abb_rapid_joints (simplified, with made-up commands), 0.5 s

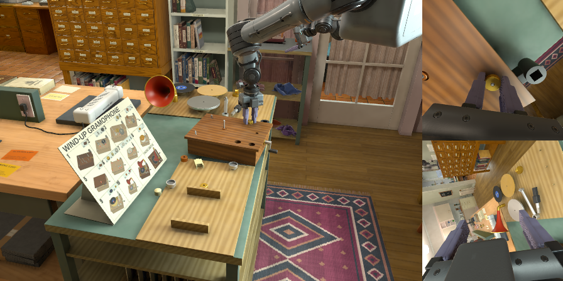R joints 1 54 -33 132 18 -58 131, 505 -258 391, 88 -2 -47, -47 -7 -88, 94. L joints 61 7 -100 62 -64 -19 -66, 460 36 104, 0 0 -100, -49 -87 0, 28. Torso joints 700. Base. Camera -389 1195 798, 60 -64 -49, -73 -68 -1
T_ROB_R: MoveAbsJ [0.7,53.6,-33.1,131.9,18.1,-58.5,130.6], v10, fine, tool0;
T_ROB_R: g_MoveTo 94.0;
T_ROB_L: MoveAbsJ [61.2,7.5,-100.3,62.2,-64.1,-18.7,-66.1], v10, fine, tool0;
T_ROB_L: g_MoveTo 28.1;
Set_torso [700.2];
Set_base [0.0,0.0,0.0];

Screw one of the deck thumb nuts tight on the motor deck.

T_ROB_L: MoveAbsJ [69.0,4.8,-116.1,65.0,-56.5,-8.0,-117.5], v150, fine, tool0;
T_ROB_L: g_MoveTo 22.9;
Set_base [-0.1,0.1,0.0];
